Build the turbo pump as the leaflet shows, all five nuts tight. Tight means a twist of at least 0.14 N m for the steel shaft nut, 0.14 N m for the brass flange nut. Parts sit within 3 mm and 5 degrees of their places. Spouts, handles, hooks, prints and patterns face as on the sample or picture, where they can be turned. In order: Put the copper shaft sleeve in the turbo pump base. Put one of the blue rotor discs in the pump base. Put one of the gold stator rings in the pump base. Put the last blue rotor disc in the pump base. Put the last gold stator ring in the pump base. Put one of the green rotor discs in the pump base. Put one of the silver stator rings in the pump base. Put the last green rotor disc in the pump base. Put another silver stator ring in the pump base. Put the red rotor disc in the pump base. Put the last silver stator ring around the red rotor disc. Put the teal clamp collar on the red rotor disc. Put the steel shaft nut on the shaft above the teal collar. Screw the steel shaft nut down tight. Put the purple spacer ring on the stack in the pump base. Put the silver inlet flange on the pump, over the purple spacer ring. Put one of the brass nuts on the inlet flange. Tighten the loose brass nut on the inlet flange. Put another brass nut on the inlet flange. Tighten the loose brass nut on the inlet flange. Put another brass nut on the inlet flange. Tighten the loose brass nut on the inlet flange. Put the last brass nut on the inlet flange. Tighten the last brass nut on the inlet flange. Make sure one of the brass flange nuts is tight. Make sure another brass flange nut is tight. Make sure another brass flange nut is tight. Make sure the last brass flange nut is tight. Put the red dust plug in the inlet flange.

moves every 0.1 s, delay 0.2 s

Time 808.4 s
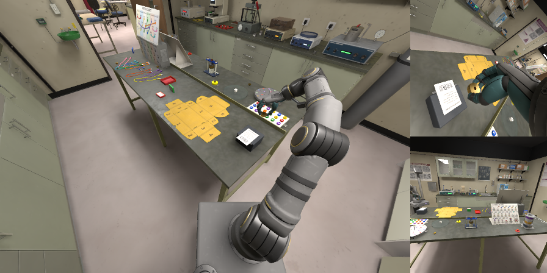C550 R573605380495600502407495535019t513523604i520555605m505554605e566563301 E500550

Rt500507499i499495499m500498500 B506431586
Rt500506499i499496499 B505434583
Rt500505499m500499500 B505437580
Rt501504499i500497499 B504439576
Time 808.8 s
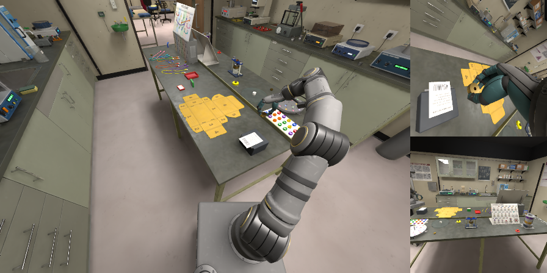C550 R573606380495600502407495535020t513522605i520555605m505554605e566563301 E500550

Rt501503499 B504443571
Rm500499500 B503447566
B503452561
Rt500507498m500498499 B502456555
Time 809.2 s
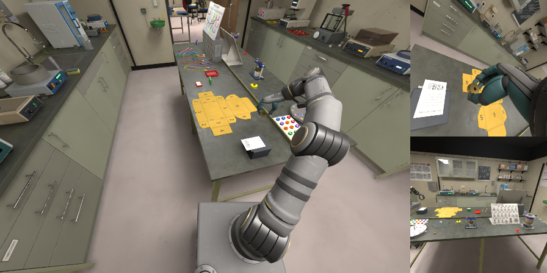C550 R573606380495600502407495535021t513521605i520555605m505554605e566563301 E500550

Rt500509498i499496499 B502461548
Rt500508499 B501466541
Rt501509498i499495499m500497499 B501472535
Ri499494499m500496499 B500478528
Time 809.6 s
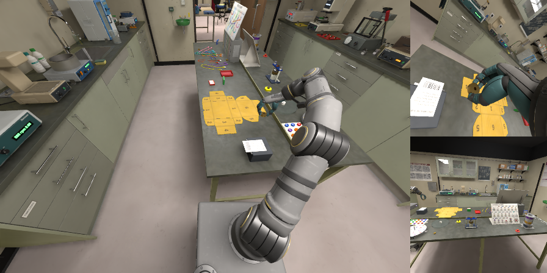C550 R573606380495600502407495535020t513522604i520555605m505554605e567563301 E500550

Rt501508498i499495499m500497499 B500484521
Rt501506499 B500490513
Rt501505499i500496499m500498499 B500495506
Rt501504499m500499499 B500496501
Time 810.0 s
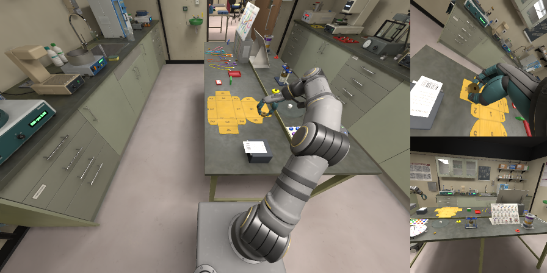C550 R573606380495600502407495535020t513522604i520556605m505554605e568563302 E500550

B500492499
Ri499497499 B500484500
Rt501506499i499496499 B500477500
Rt501508498i499495499m500497499 B500470500
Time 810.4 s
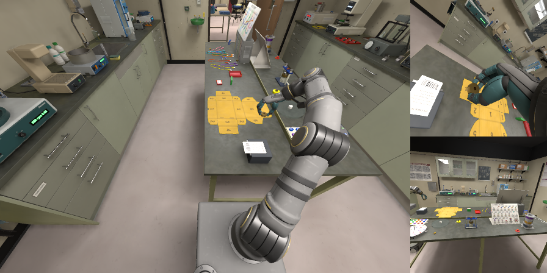C550 R573605380496600502407495535021t513521604i521555605m505554605e568563302 E500550

Rt501510498i499494499m500496499 B500464500
Rt501510498 B500458500
Rm500497499 B500452500
Rt501507498i499495498m500498499 B500447500
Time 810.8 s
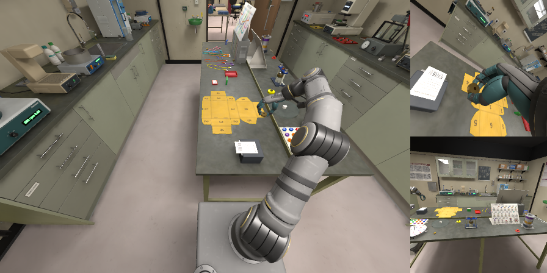C550 R573605380495600502407495535020t513522604i520555606m505554605e567563302 E500550

Rt500505499i499496499m500499500 B500442501
Rt500504499 B500437501
Rt500505499 B500433500
B500430500
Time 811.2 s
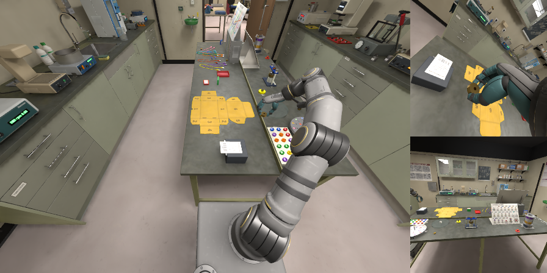C550 R573606380495600502407495535020t513522604i520555605m505554605e566563302 E500550

B500427500
B500424500
Rt501504499i500497499 B500422500
B500421501
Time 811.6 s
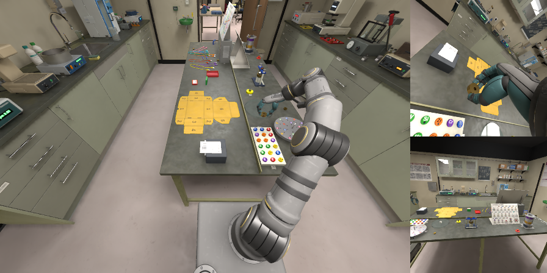C550 R573606380495600502407495535020t513522604i520555606m505554605e565563302 E500550

B501421501
Rt501505499 B500421500
Rt501508499i499495499m500498499 B500421500
Rt501509499m500497499 B500422500
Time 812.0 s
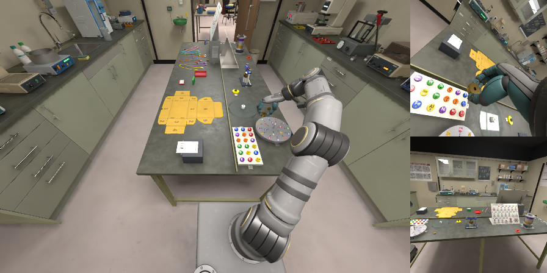C550 R573606380495600502407495535021t513521604i520555605m505554605e564563302 E500550

B500424501
Rt501507499m500498499 B500427500
Rt500505499i499496499m501499500 B500430500
Rt500504499 B500433500
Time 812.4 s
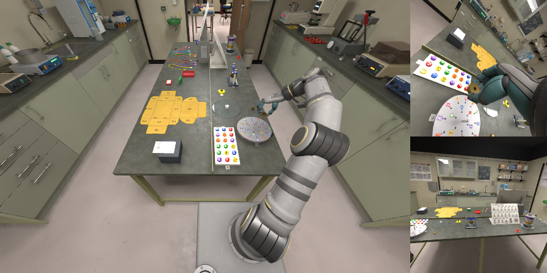C550 R573606380495600501407495535020t513522605i520556606m505554605e564563302 E500550

B500437501
Rt500503499i500497499m500499499 B500442501
B500447500
Ri500498500 B500452500
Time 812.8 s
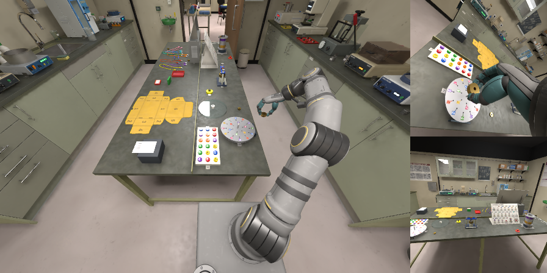C550 R573606380495600502407495535021t513521605i520555605m506554606e565563302 E500550

B500458500
Rt501506499i499497499 B500464500
B500471500
Rt501505499 B500477500
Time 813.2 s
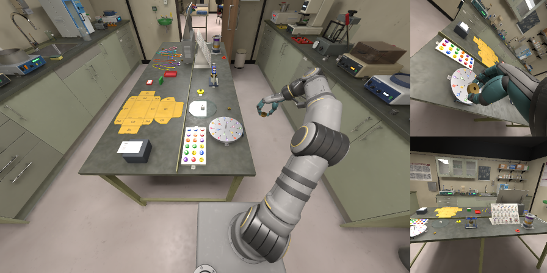C550 R573606380495600502407495535021t513521605i520556606m506554605e566563302 E500550

Rt501505499 B500484500
Rt501507498i500495499m500497499 B500491500
Rt501509498 B500496501
B500496506
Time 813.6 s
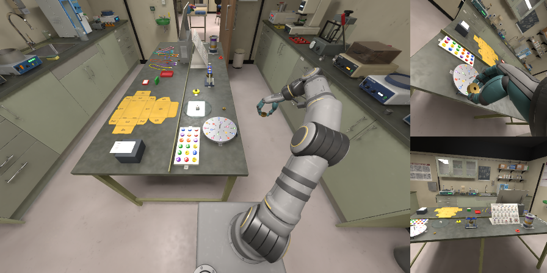C550 R573606380495600502407495535021t513522605i520556605m506554605e567563302 E500550

Ri499494499 B500491512
B500485520
Rt501507499i499495499 B501479527
Rt501506499i499496499m500498500 B501474534
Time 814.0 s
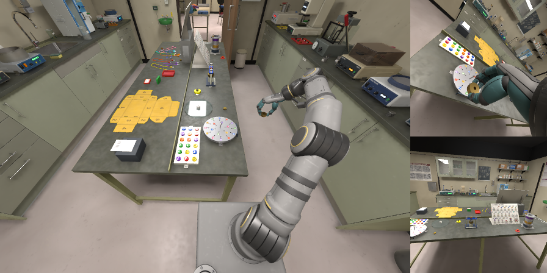C550 R573605380495600502407495535020t513522604i521555606m506554605e569563302 E500550

Rt501504499m500499500 B501469541
Ri499497499 B501465547
Rt501503499 B502460554
B503455559
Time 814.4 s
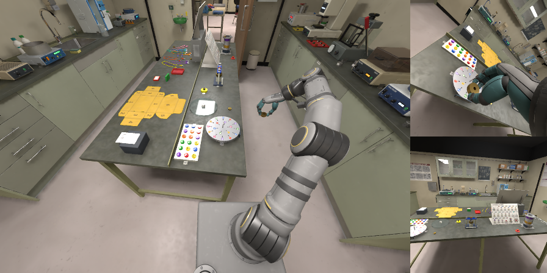C550 R573606380495600502407495535021t513522605i520555606m506554605e568563301 E500550

B503451565
Rt500507499i499496499 B503447570
Rt501509498i499495499m500497499 B503444575
Rt501510498 B504440579
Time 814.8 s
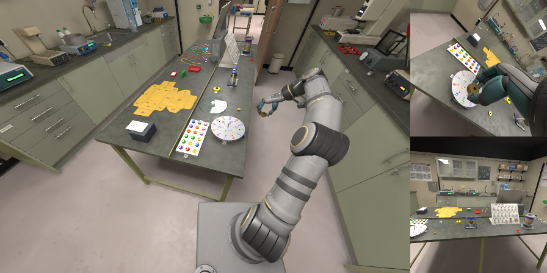C550 R573606380495600502407495535021t513521604i520555605m506554605e567563301 E500550

Rt501508499 B505438582
Rt501506499i499496499m500498499 B505436585
Rt500505499 B506434588
Rt500504499i500497499m500499500 B506432590
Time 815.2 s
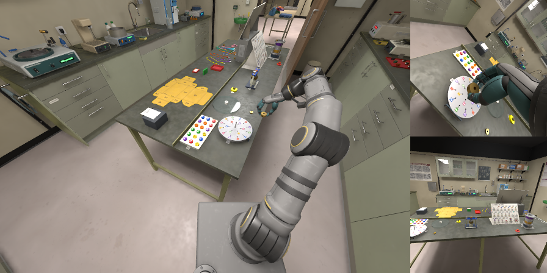C550 R573605380495600502407495535020t513522605i520556606m506554605e567563301 E500550

Rt500503499 B506431591
B505431591
Rt500503500m499500500 B506431592
Rm500499500 B506431592
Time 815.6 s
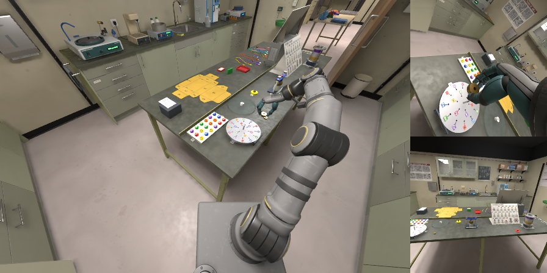C550 R573606380495600502407495535021t513521605i520555605m506554606e566563301 E500550

Rt501506499 B506432591
Rt501505499 B505434588
Rt501504499 B505435586
Rt501503499 B505437583
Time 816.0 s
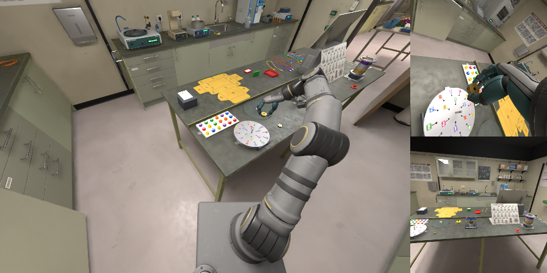C550 R573606380495600502407495535021t513521605i520555605m506554606e566563301 E500550

Rm500500499 B505439580
Rt500502500i499498500 B504443576
Rt500503500 B503446572
Rt500506499i499497499m500498500 B503450568
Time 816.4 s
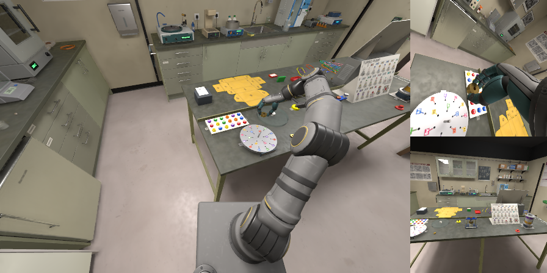C550 R573606380495600502407495535021t513521605i520555605m506554605e567563301 E500550

B503453562
B502458556
Rt501504499 B502462550
Rm500499499 B501467544
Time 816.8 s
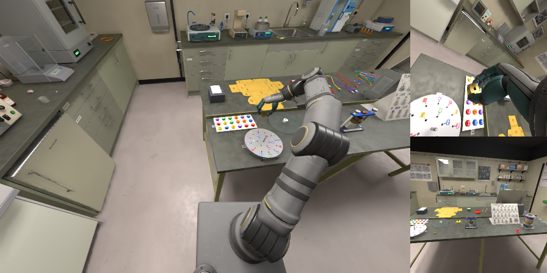C550 R573606380495600502407495535021t513522605i520556605m506554606e567563301 E500550

Rt501503500i500497500 B501472537
B501478530
Rt500506499 B501483523
Rt500505499 B500488515
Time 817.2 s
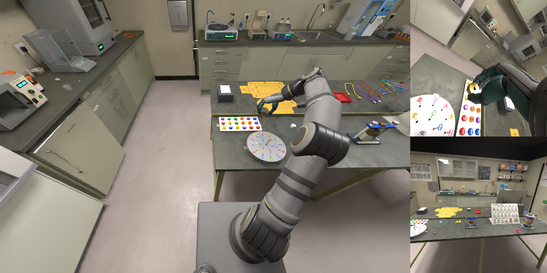C550 R573606380495600502407495535021t513521605i520556606m506554605e567563302 E500550

Rt500504499 B500494508
hold
Rt501503499
hold
